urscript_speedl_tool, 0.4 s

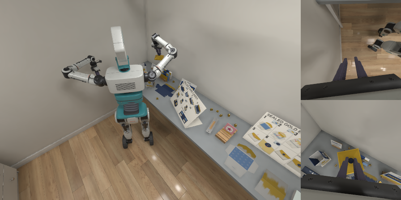R 88 739 1507, 21 90 37, 86 0 -51, 20. L -659 912 1264, 1 100 1, 72 0 -70, 29. Base. Camera 1909, -2 72 69, 100 3 0

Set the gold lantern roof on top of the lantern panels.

speedl(in_tool([0.000, 0.002, 0.001, 0.00, 0.00, 0.00]), a=5) # right
rq_move(231) # right
speedl(in_tool([0.003, -0.001, 0.000, 0.00, 0.00, 0.00]), a=5) # left
rq_move(198) # left
set_base([0.000, 0.000, 0.315])
